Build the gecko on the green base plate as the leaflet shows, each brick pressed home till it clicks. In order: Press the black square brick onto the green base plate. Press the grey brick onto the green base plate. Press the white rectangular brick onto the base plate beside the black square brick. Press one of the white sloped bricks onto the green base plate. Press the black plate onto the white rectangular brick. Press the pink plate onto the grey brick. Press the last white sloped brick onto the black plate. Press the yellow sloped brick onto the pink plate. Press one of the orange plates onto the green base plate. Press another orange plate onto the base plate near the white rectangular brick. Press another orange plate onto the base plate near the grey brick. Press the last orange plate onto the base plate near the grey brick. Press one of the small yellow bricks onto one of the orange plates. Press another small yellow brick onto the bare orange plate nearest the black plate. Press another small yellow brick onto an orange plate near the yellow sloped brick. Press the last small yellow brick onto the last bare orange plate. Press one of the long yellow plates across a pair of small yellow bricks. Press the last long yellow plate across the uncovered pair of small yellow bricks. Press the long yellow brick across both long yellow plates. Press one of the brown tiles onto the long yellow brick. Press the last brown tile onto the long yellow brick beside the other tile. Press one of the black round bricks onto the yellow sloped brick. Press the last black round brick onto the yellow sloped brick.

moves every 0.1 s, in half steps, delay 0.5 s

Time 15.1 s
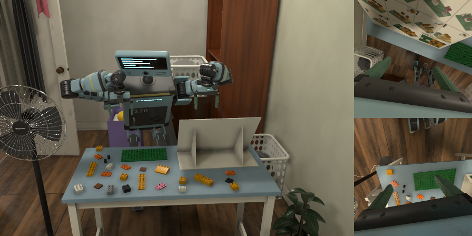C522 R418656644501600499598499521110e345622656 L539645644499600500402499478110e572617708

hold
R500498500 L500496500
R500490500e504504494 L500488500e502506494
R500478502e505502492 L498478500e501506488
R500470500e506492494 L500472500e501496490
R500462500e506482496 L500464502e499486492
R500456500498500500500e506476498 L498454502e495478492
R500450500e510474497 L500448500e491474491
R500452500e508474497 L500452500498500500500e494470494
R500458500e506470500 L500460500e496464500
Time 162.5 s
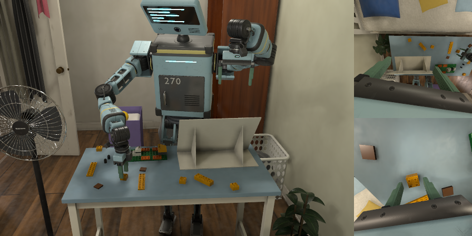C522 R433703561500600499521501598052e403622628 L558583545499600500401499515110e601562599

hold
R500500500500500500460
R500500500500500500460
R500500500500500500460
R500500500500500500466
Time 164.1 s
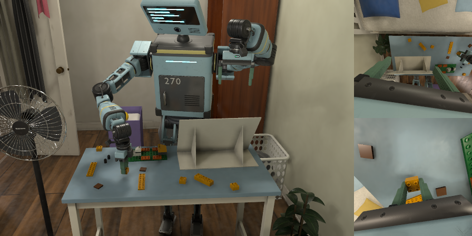C522 R434698566500600499517501599031e397619630 L558583544499600500401499515110e601562599

R524480605500488500500e471492533
R524482605502488499500
R525482603503488501500
R525490601503488501500
R523504597500488500500
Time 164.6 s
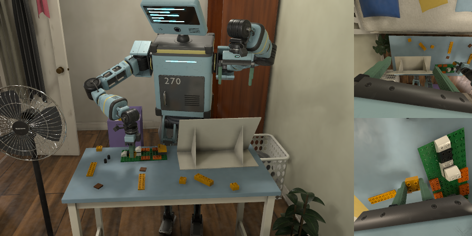C522 R441691596500600499504501600031e382617645 L558583545499600500401499515110e601562599

R515532566500492500500
R507554530
R504554509502498499500
R501538502
R500518500
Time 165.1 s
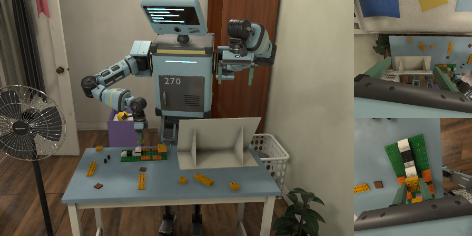C522 R448687624500600499493501600031e377618653 L558583545499600500401499515110e601562599

R500506500
hold
hold
R500502500
R500506500
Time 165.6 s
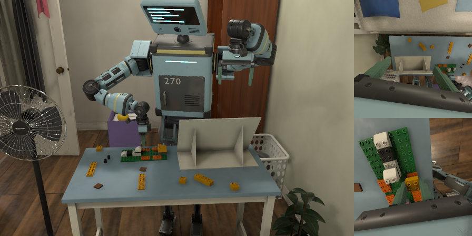C522 R450698631500600499490501600031e379623654 L558583544499600500401499515110e601562599

R500508500
R500510500
R500512500
R500512500e505500496
R500510500
R500508500
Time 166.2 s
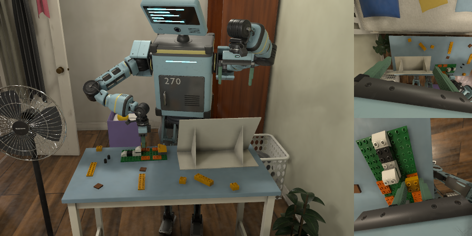C522 R450699631500600499490501600031e379624654 L558583545499600500401499515110e601562599

R500508500
R500506500
R500510500
R500514500
hold
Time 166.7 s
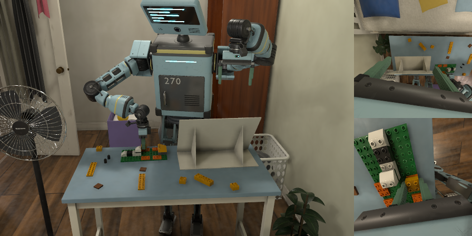C522 R450702631500600499490501599031e379624654 L558583545499600500401499515110e601562599

hold
R500512500
R500516500
hold
hold
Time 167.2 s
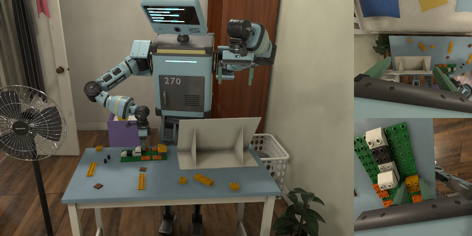C522 R450704631500600499490501599031e380625654 L558583545499600500401499515110e600562599

R500510500
R500504500
R500502500
hold
hold
hold
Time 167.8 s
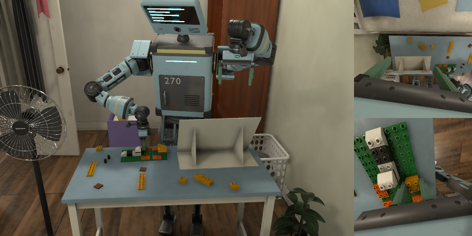C522 R450704631500600499490501599031e380625654 L558583545499600500401499515110e600562599

R500502500500500500510
hold
hold
hold
hold
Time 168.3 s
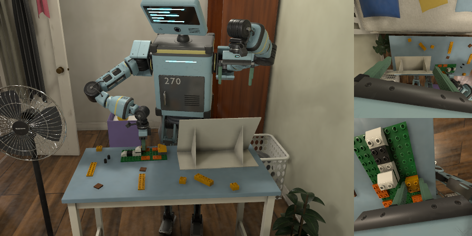C522 R450704631500600499490501600031e380625654 L558583545499600500401499515110e601562599

hold
R500472500
R497444499500500500511
R482428499
R463430502500502500500
R434452504
R409482507
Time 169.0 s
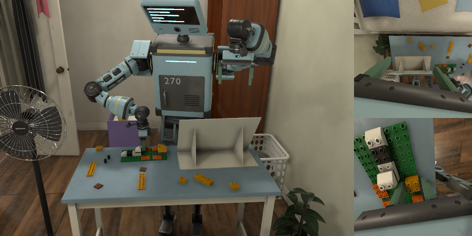C522 R450703631500600499490501600041e379624654 L558583545499600500401499515110e601562599

R398500508500502500500
R397506506
R397508506500502500500
R397508506
R397506506501502502500
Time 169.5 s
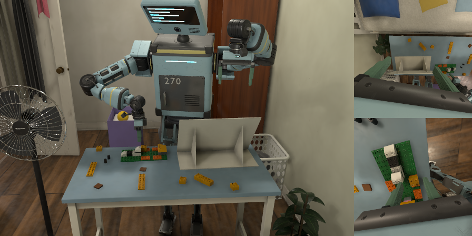C522 R442688631500600499491501600052e372615660 L558583545499600500401499515110e601562599

R397508506501504502500
R400512507
R404516507500502500500
R421524506
R442534503500502500500
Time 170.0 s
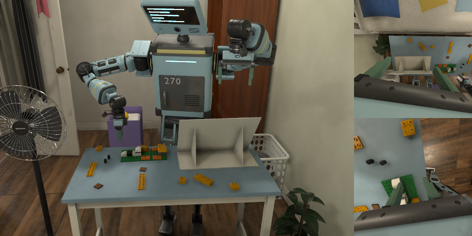C522 R414689633500600498492502600052e363602682 L558583545499600500401499515110e601562599

R468536502
R489530501
R500516500
hold
hold
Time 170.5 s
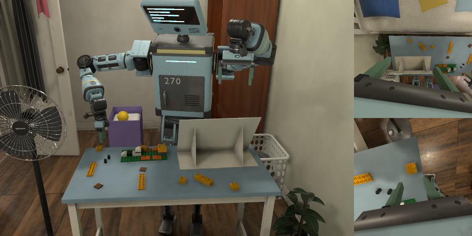C522 R386694634500600499494501600052e362595694 L558583545499600500401499515110e601562599

R499512498500498500500
R497524499500496500500
R499530498500496500500
R499526498
R500520500
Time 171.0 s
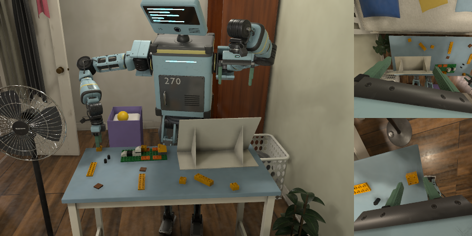C522 R384699634500600499495501600052e362597692 L558583545499600500401499515110e601562599

R498516501
R500510500
R500504500
R500502500
R500500500500500500460
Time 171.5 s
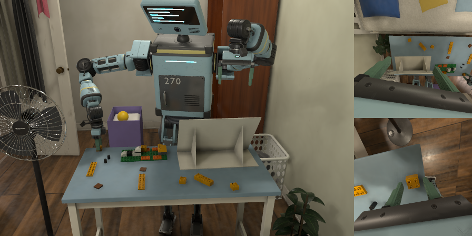C522 R384704634500600499493501600052e362600690 L558583545499600500401499515110e601562599

R500500500500500500460
R500500500500500500460
R500500500500500500466
hold
hold
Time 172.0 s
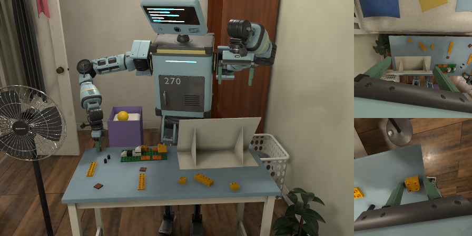C522 R383707634500600499493501600052e362601689 L558583545499600500401499515110e601562599

R509474496
R524448489
R552446478e498486490
R581458469502498499500
R596468460
R601476460
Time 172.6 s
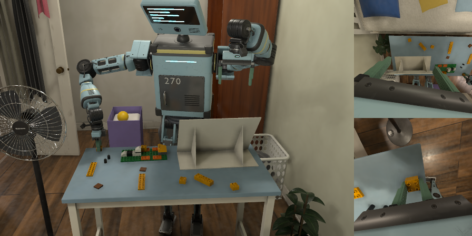C522 R383707634500600499493501600031e362601689 L558583545499600500401499515110e601562599

R601480460
R602480459500498500500
R601480460
R601480460
R601482460e543526412
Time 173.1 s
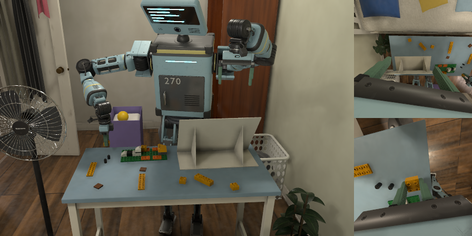C522 R402694627500600499492501600031e363602680 L558583545499600500401499515110e601562599

R598482459e549522411
R600490458500498500500
R595504463
R566530476
R533554489
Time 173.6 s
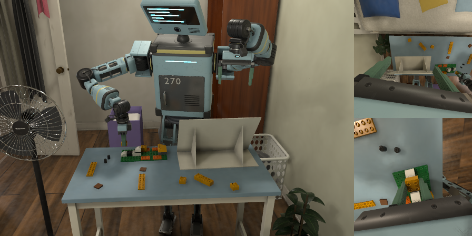C522 R427689617500600499491501600031e369610662 L558583545499600500401499515110e600562599

R510554498
R500538500497500499500
R497520499
hold
hold
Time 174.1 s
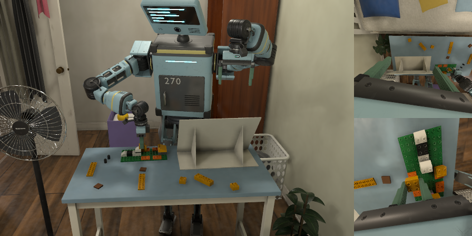C522 R452691607500600500490500600031e385619641 L558583544499600500401499515110e601562599

hold
R500502500
R500506500
R501508502502500499500
R501510502
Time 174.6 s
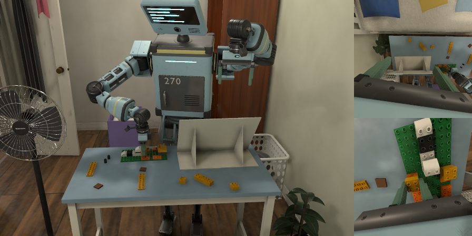C522 R452698607500600499490501600031e386622642 L558583545499600500401499515110e601562599

R500512500
R500512500
R500510500
R500508500
R500506500
R500506500
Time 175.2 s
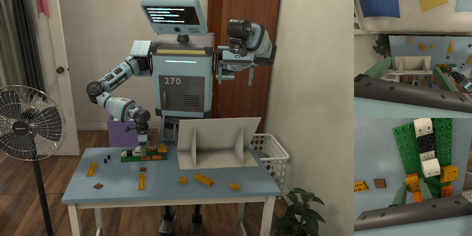C522 R452700607501600500490500600031e387623642 L558583545499600500401499515110e601562599

R500510500
R500512500
R500512500
hold
hold
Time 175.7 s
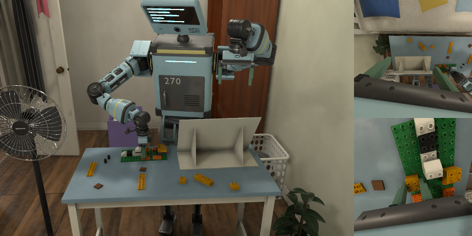C522 R452702607501600500490501600031e387624642 L558583545499600500401499515110e601562599

hold
R500512500
R500516500
hold
R500514500
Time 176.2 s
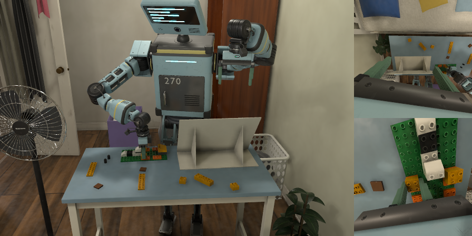C522 R452703607501600500490501600031e388624642 L558583545499600500401499515110e600562599

R500508500
R500502500
R500500500
hold
hold
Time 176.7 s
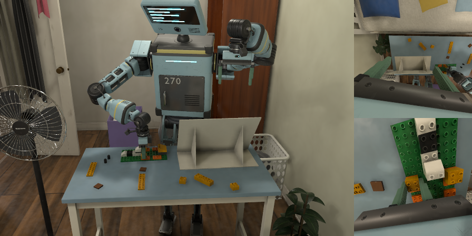C522 R452703607500600499490501600031e388624642 L558583545499600500401499515110e600562599

hold
R500500500500500500510
hold
hold
hold
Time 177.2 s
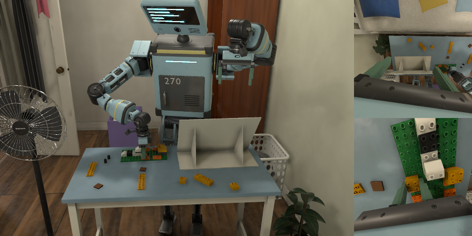C522 R452703607500600499490501600031e388624642 L558583545499600500401499515110e601562599

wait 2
R500470500e493480494 L502530499500494500460e513504505
R498438501 L503564497500490500460e527506510
R492414502 L507590497500486500460e533518509
R482404504 L507604497500482500460e530536504
R466398503 L505610496500480500472e528544503
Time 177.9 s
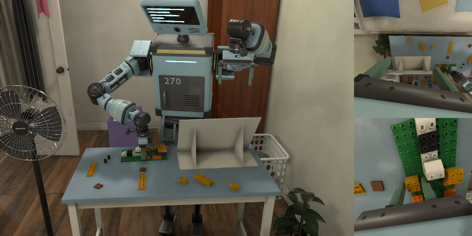C522 R452703607500600499490501600041e388624642 L558583545499600500401499515110e601562599

R452402505 L505614496500480500500
R443408506 L505614497500482500500
R441406505 L505610496500482500500
R442408507 L507610497500480500500
R442410507 L507612497500480500500
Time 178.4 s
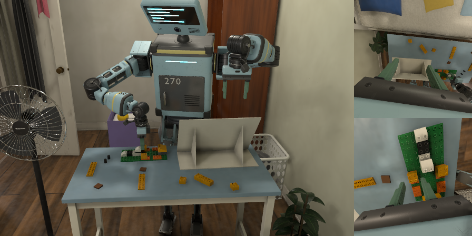C522 R450683607500600499490501600041e381612643 L559603544500600499400500503059e608568600

R441410505 L507610497499482503500
R441410505 L508610498499482503500
R441410505 L510610498500482500500
R441412505 L510610498499480498500e495544498
R443430506 L508610498500480500500e493542499
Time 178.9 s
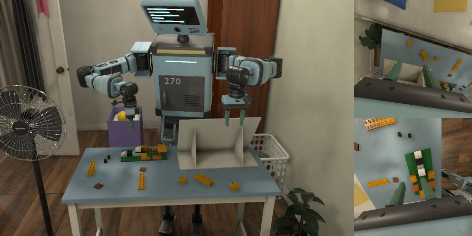C522 R434658609501600499490501600041e370598655 L560634543500600500401500484053e611582600

R450454506 L509610500498482501500e489546501
R469488504 L509610500500482500500e485550500
R487514501 L509606500500482500500e482550499
R498522501 L509600500e482548499
L505580497e480538500
